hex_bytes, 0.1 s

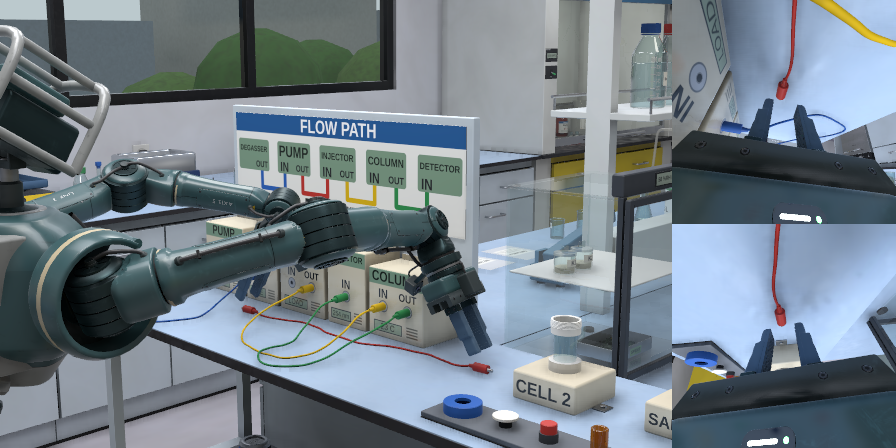R 224 476 1485, 39 87 -29, 59 1 81, 30. L -181 474 1843, -36 87 33, -68 0 -73, 30. Base. Camera 521, 0 18 98, 100 1 0

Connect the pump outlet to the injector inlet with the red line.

8197EF8207F67E7807BB38177EE820800800800BB3800800800
